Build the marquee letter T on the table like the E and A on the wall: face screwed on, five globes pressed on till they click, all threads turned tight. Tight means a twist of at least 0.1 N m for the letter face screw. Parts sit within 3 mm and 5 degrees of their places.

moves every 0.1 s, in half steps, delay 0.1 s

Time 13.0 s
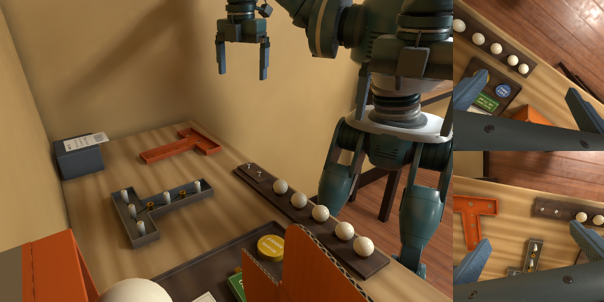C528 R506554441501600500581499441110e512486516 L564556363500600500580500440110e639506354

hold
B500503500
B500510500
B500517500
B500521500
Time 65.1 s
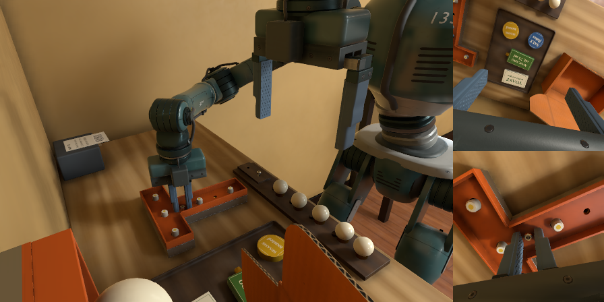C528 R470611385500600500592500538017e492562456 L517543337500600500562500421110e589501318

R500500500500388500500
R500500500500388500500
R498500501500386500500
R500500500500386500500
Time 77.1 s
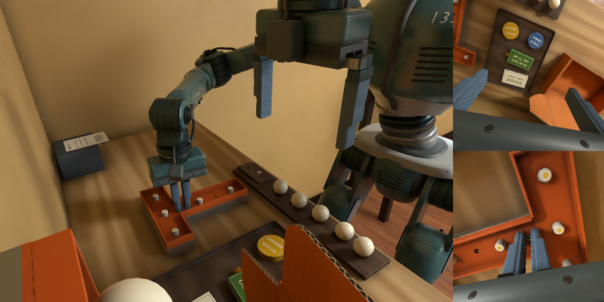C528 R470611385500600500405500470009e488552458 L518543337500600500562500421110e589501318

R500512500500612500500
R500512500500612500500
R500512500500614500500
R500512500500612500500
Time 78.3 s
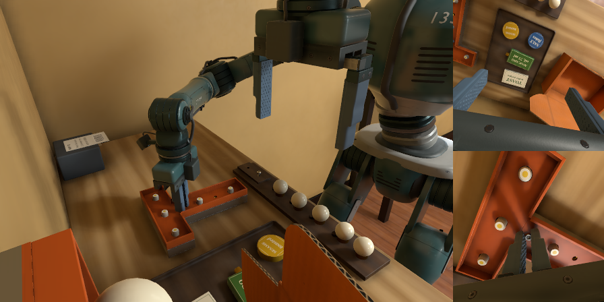C528 R470611385500600500533500595009e490558457 L518543337500600500562500421110e589501318

R502500499
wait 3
R500500500500500500511
hold
hold
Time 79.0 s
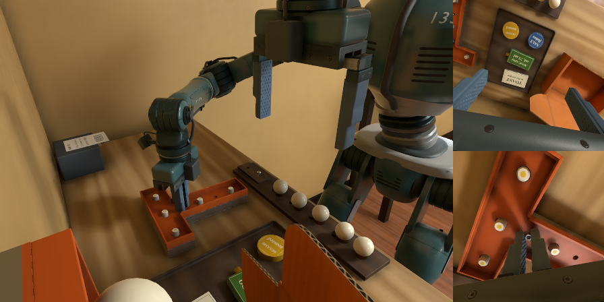C528 R470611385500600500535500594013e490559457 L517543337500600500562500421110e589501318

hold
R500490500
R500472500
R514456510500488500504
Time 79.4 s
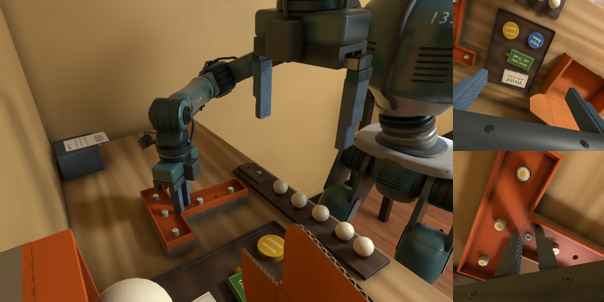C528 R470611385500600500535500594020e490558457 L517543337500600500562500421110e589501318

R538450530500468500500
R564458547500448500500
R578476559500432500500
R587494565502422499500
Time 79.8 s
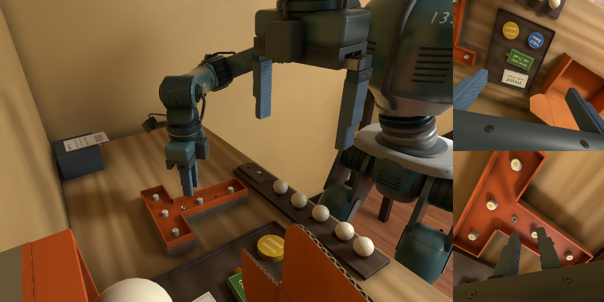C528 R477601390500600499515501599024e489555464 L517543337500600500562500421110e589501318

R590502566502420499500
R592502565502418499500
R590504566502418499500
R590504566502420499500
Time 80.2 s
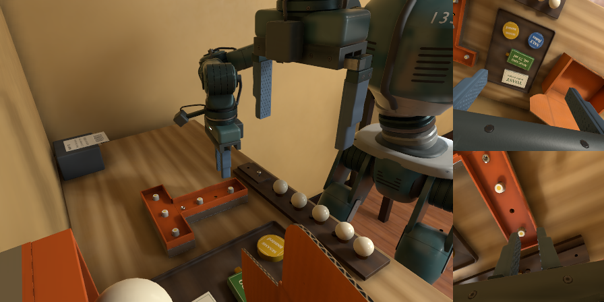C528 R496600403500600500460500592024e490555478 L517543337500600500562500421110e589501318

R585508562502424499500
R570512550502434499500
R548518533502450499500
R525518517502470499500
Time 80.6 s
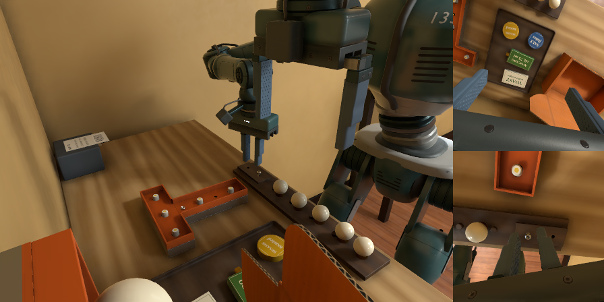C528 R513601416500600500419500558024e492554488 L518543337500600500562500421110e589501318

hold
hold
hold
R500516500500500500500
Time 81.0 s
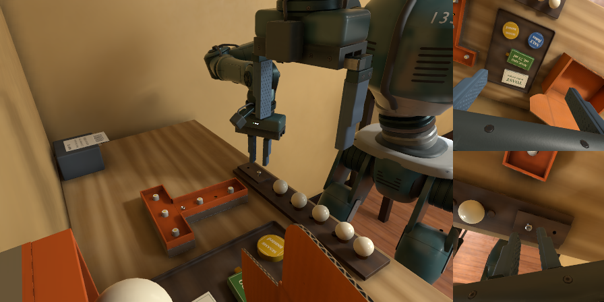C528 R516603418500600500412500547024e493554489 L517543337500600500562500421110e589501318

R498534501
R499540503
R501536502
R500522500
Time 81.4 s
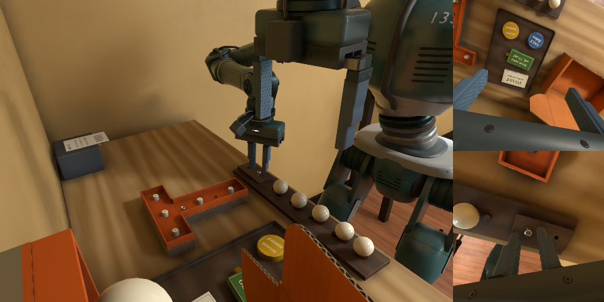C528 R516609418500600500412500547024e494556490 L517543337500600500562500421110e589501318

hold
hold
hold
R500500500500500500476
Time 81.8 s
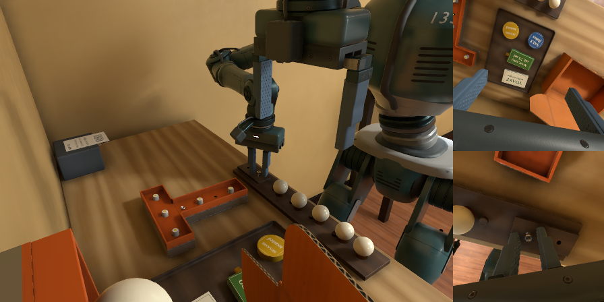C528 R516612418500600500412500547024e494557490 L517543337500600500562500421110e589501318

hold
hold
hold
hold
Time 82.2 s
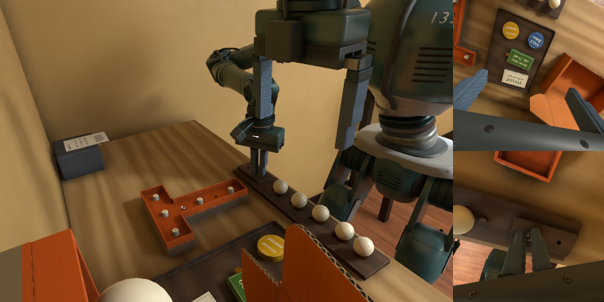C528 R516612418500600500412500547009e494557490 L517543337500600500562500421110e589501318

hold
R500490500
R499476498
R489466490500488500500
R473466477500464500500
R458472465500442500500
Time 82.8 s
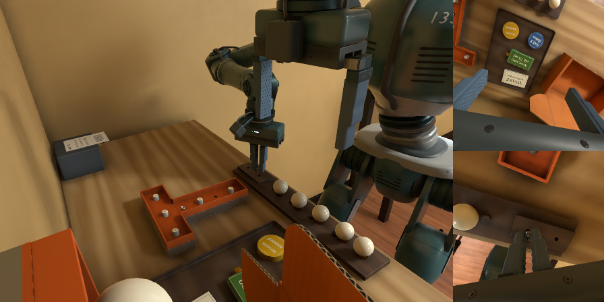C528 R516608418500600500411500546009e493556489 L517543337500600500562500421110e589501318

R453480461502432499500
R452488459500428500500
R451492458500426500500
R451494458500426500500
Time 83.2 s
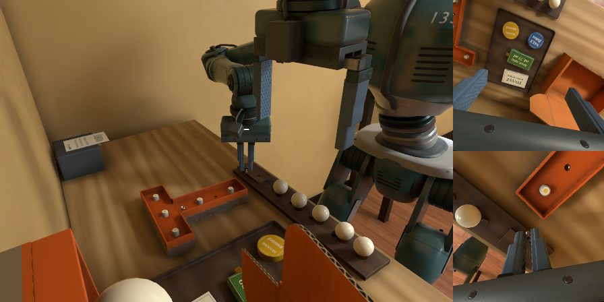C528 R506603410500600500400500500009e491553483 L517543337500600500562500421110e589501318

R451494458500426500500
R451494458500426500500
R451496458500426500500
R457498463500432500500
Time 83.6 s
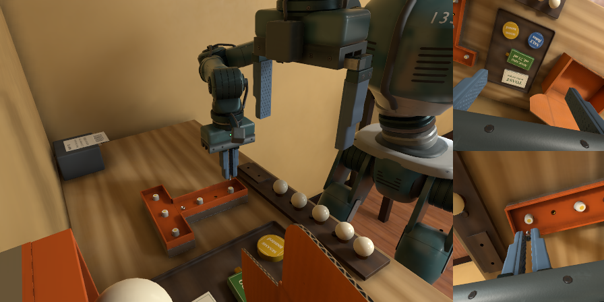C528 R496602401500600500414500449009e489552475 L517543337500600500562500421110e589501318

R468504473500446500500
R479506482500464500500
hold
R497500499498496501500
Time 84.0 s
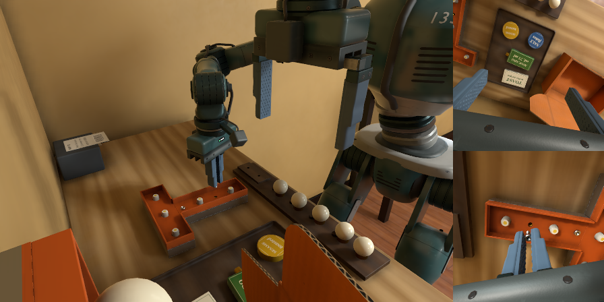C528 R488603395500600501440501420009e488551470 L517543337500600500562500421110e589501318

hold
hold
hold
R502516499502500499500
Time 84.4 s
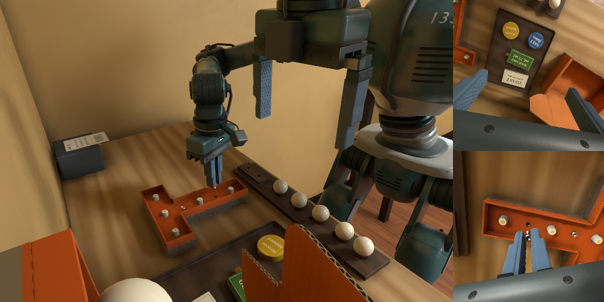C528 R488603395500600500442500419009e488551470 L517543337500600500562500421110e589501318

R503532498
R503534498
R502526499
R502520499
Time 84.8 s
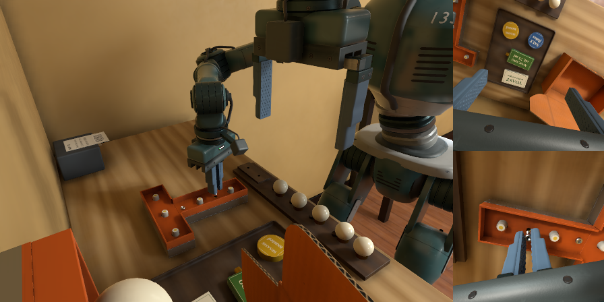C528 R488607394500600501442501419009e488553469 L517543337500600500562500421110e589501318

R501518497
R500512500
R500504500499500498500
hold
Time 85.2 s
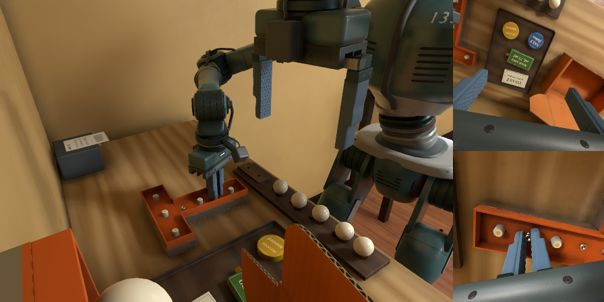C528 R489611394500600501442501419010e489554469 L517543337500600500562500421110e589501318

hold
R500504500500542500500
R500502500500584500500
R500504500500604500500
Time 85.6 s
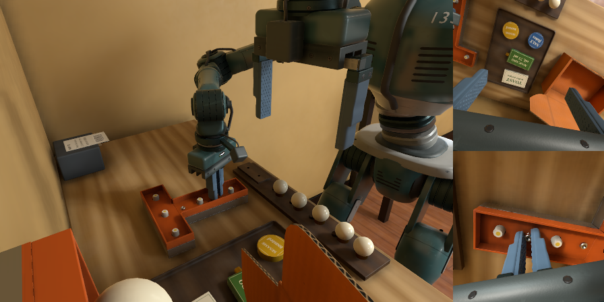C528 R489611394500600500434500425009e489554469 L518543337500600500562500421110e589501318

R500504500500606500500
R500504500500606500500
R500504500501606502500
R500504500501606502500
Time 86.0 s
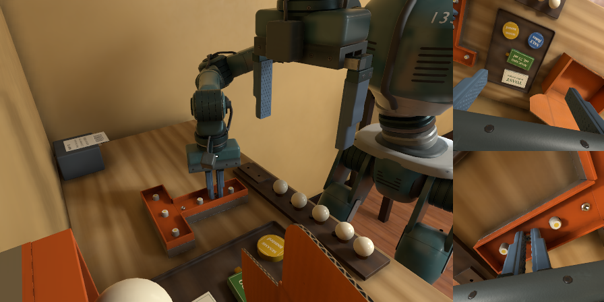C528 R489611394501600500401501490009e490557469 L518543337500600500562500421110e589501318

R503504501500606500500
R503504501500606500500
R503504501500606500500
R503504501500606500500
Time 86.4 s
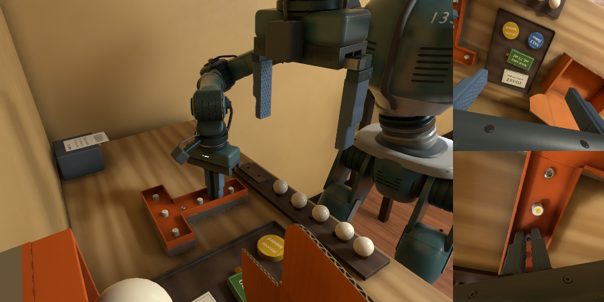C528 R489611394500600500421500561009e491560469 L517543337500600500562500421110e589501318

R503504501500606500500
R503504501500606500500
R503504501500608500500
R503504501500606500500
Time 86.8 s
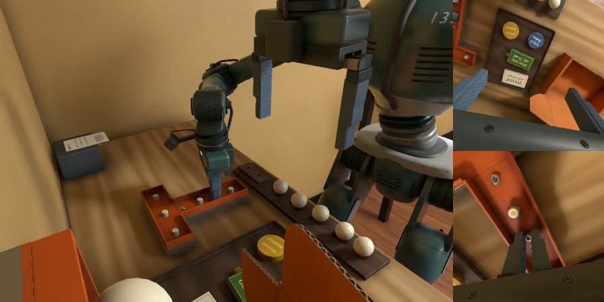C528 R488611394500600500484500599009e492563469 L517543337500600500562500421110e589501318

R502504499500606500500
R502504499500606500500
R502504499500606500500
R502502499500606500500
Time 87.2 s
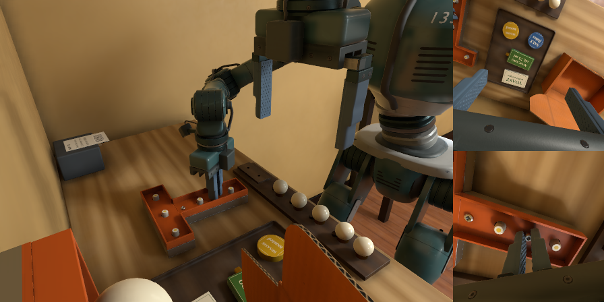C528 R488611394500600500549500587009e494567468 L518543337500600500562500421110e589501318

R502502499500600500500
R502502499500564500500
hold
hold
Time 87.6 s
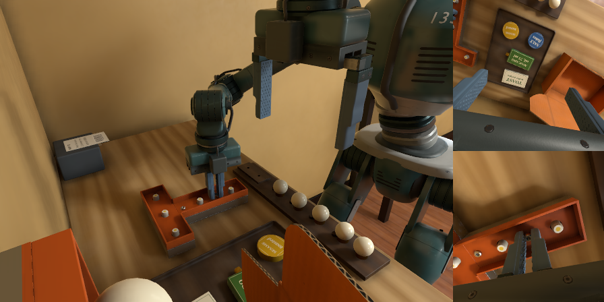C528 R489611394500600501594500534009e496570467 L517543337500600500562500421110e589501318

hold
R502500499499500498510
R502500499499500498508
hold
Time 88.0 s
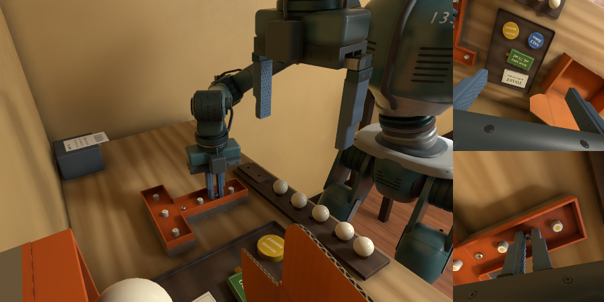C528 R489611394501600501595499530015e496571467 L517543337500600500562500421110e589501318

hold
R498500501500476500500
R500500500498434501500
R500500500498400501500
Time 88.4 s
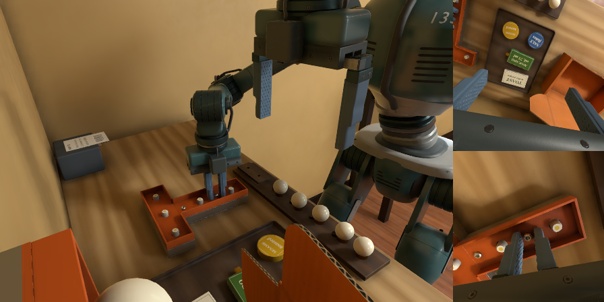C528 R489611394501600500593499535017e496570467 L517543337500600500562500421110e589501318

R500498500500388500500
R499498498500388500500
R500500500500388500500
R500500500500388500500
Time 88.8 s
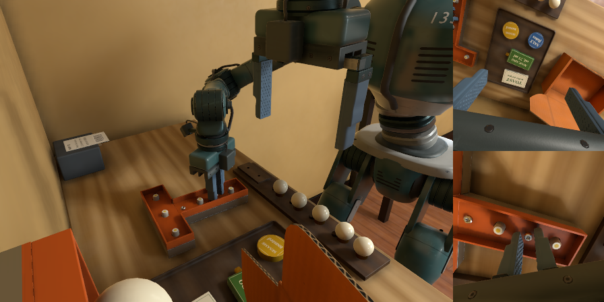C528 R489611394500600500552500585017e493566468 L517543337500600500562500421110e589501318

R500500500500388500500
R500500500500386500500
R500500500500388500500
R500500500500388500500
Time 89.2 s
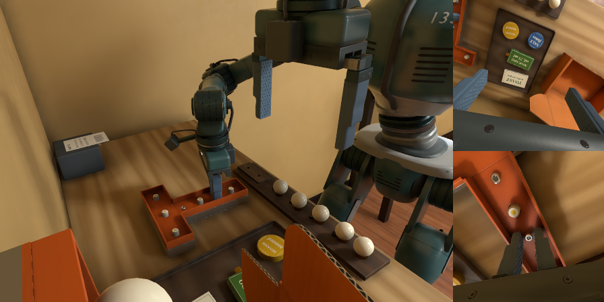C528 R489611394500600500465500594017e492562469 L517543337500600500562500421110e589501318

R500500500500388500500
R502500499500388500500
R500500500500386500500
R500498500500386500500
